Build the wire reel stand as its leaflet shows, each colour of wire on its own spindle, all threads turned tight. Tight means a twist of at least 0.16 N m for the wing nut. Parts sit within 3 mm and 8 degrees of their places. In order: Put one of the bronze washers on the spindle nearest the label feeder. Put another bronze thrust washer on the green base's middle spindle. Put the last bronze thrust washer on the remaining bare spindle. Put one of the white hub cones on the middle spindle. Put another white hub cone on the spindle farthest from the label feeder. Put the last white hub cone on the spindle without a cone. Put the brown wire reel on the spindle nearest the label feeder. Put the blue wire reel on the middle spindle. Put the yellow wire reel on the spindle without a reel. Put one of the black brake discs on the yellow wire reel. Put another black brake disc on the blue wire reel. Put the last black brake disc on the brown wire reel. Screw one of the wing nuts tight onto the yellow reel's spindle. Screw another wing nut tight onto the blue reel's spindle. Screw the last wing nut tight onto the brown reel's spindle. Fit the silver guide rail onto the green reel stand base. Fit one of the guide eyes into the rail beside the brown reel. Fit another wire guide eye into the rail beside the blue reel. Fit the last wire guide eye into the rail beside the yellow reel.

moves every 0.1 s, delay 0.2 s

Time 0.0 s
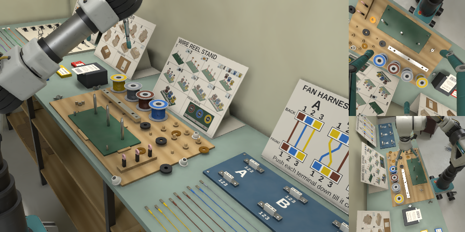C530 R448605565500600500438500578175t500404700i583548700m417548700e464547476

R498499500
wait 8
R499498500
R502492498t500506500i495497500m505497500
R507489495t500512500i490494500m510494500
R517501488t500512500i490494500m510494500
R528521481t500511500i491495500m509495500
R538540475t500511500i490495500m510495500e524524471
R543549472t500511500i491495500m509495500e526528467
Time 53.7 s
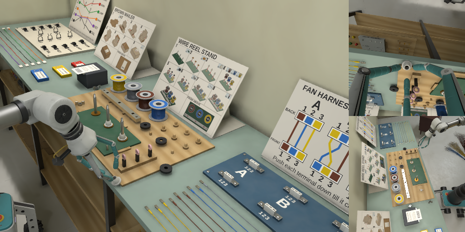C530 R458674453536589528471482594035t500477700i520512700m479512700e355608381

R506517506499500500500t500503500i497498500m503498500
R504511504t500505500i495497500m505497500
Rt500505500i495497500m505497500
Rt500505500i495497500m505497500
Rt500505500i495497500m505497500
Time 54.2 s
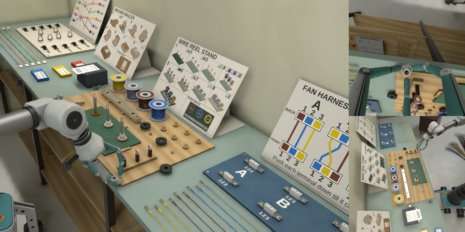C530 R461681456535590527471483594029t500480700i518511700m482510700e361607383

R499499501t500505500i495497500m505497500
Rt500504499i495497498m505497498
Rt500510496i488492494m513493494
Rt500516494i480488491m520489491
Rt500517493i478487490m522488490
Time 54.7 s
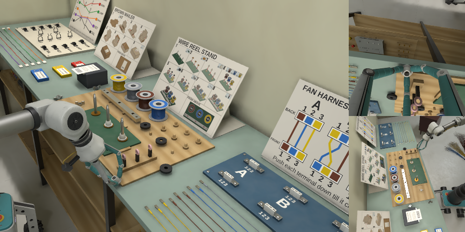C530 R461682456535590527471483594019t500484700i513508700m486508700e361607383

Rt500516494
R499497501
R499489502
R498479505
R495468516499500501500
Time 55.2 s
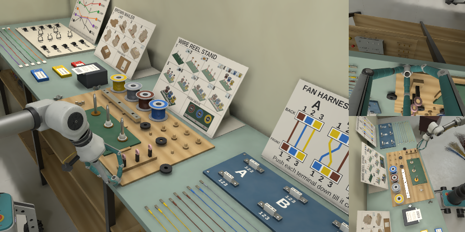C530 R461682456535590527471483594018t500486699i513508700m486508700e362607383

R491462529498500503500
R487464546496500504500
R484469558496500506500
R482475566495500506500
R481478569495500507500
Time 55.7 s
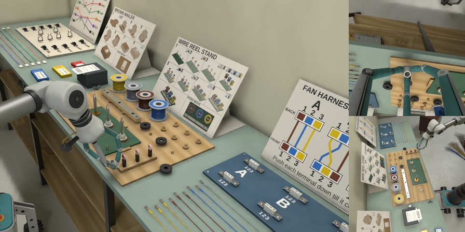C530 R458671465532591525472485595018t500486699i513508700m486508700e366606384

R480479570495500507500e558483531
R480479570495500507500
R480479570495500507500
R480479570495500507500
R480480570495500507500e554474553
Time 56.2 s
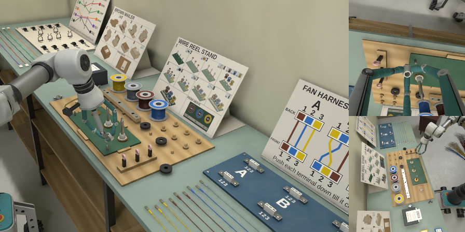C530 R451663490524595518473489596018t500486699i513508700m486508700e387600396

R480479570495500507500e551473558
R480479570496500507500e546472561
R480480570496500507500e542474565
R481480570496500507500e537474567
R480480570495499507500
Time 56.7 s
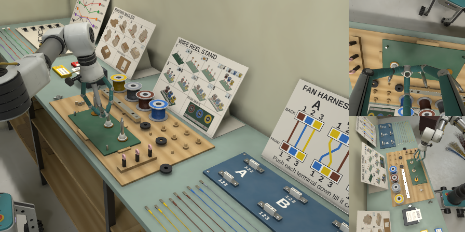C530 R442656517515598511474493596018t500486699i513508700m486508700e408590417

R480479570495499507500
R480480570496500507500
R481485567496500507500e518482572
R482491562496500506500
R485500549497500505500
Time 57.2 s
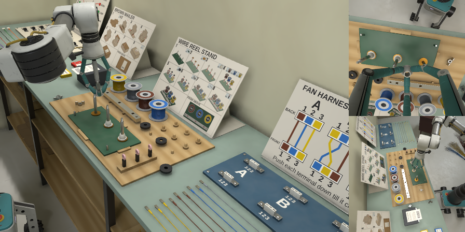C530 R434648543506600505474497597018t500486699i513508700m486508700e420580446

R489508534498500504500
R494509518
R497506508
R498501503500500500500
hold
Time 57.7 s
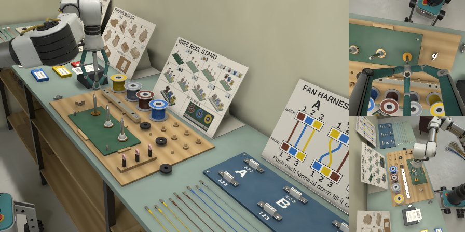C530 R429650558500600501475499597018t500486699i513508700m486508700e424577466

R498499501
hold
R498500500
R496505497502500501500
R494511494504500501500
R493516492505500501500
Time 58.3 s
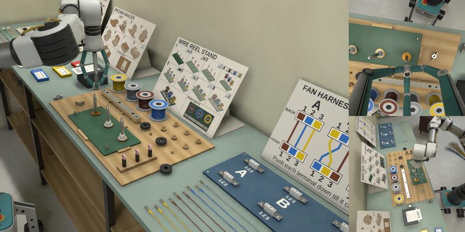C530 R429650558500600501475499597018t500486699i513508700m486508700e424578466

R494518493504500501500
R495519496
R497518498
R498518500
R498519500
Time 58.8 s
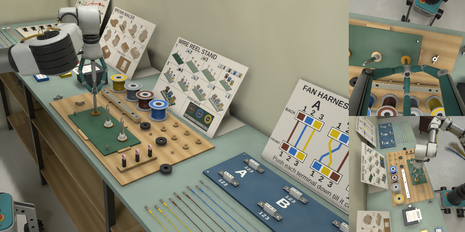C530 R427656556498600505475494597018t500486699i513508700m486508700e424582461

R498525500e502512498
R498533500e502514497
R499539500
R499540501
R499535501
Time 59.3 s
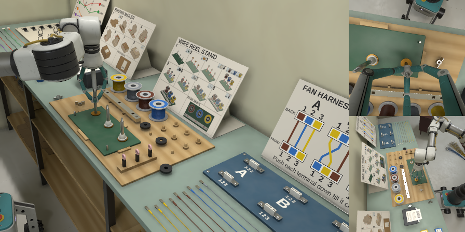C530 R427666556498600506475494597018t500486699i514508700m486508700e425586461

R499526501t500515495i479487491m521487491
R498516500t500509497i485491494m515491494
R498508500t500499500i497498498m503498498
Rt500492501i506503500m494503500
Rt500491501i507504500m493504500
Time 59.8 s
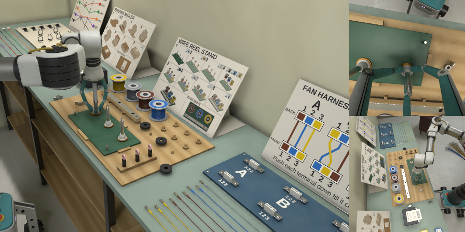C530 R427678556498600505475494597018t500486699i514508700m486508700e426592461

Rt500492500i508504500m493504500
Rt500497500i503501500m497502500
Rt500501500
Rt500501500m501499500
R499497501i499500500
R499489501
R500477501t500497500i503502500m497502500
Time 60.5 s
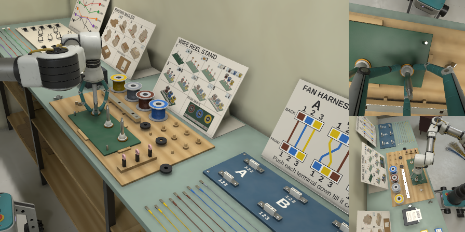C530 R427678556498600506475494597035t500477699i521512699m479512699e426593461

R502460502t500491500i508504500m492505500
R506447503t500486500i512507500m488507500e496473499
R516439508t500484500i514508500m486508500
R527439514499501500500t500484500i515509500m485509500
R541449520t500485500i513508500m486508500
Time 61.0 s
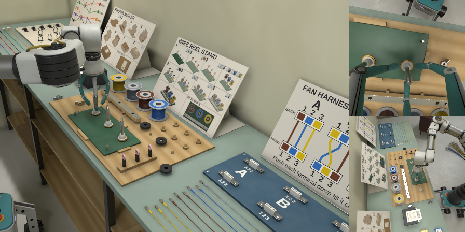C530 R428669556498600506475494597052t500467699i528516699m472516699e426589461

R552462525498502500500t500491500
R560477528498503499500e502495543
R565488530498503499500e502500552
R567497531498503498500e500503556
R566503531498503498500
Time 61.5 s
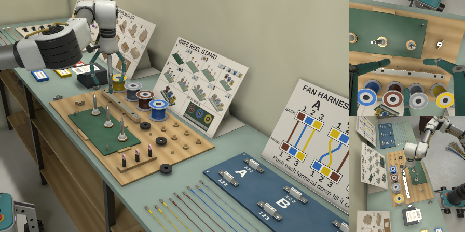C530 R444651564498600504476495597092t500448699i545526699m454526699e425581471

R561513528498503498500
R554523525498503498500
R541528518
R527526512
R515517506499501498500
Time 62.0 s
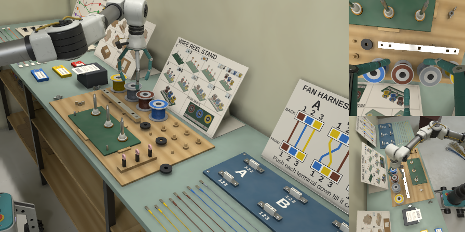C530 R468653575498600502480498598093t500448699i545526699m454526699e424584494

hold
hold
hold
R498500500500500499500
hold
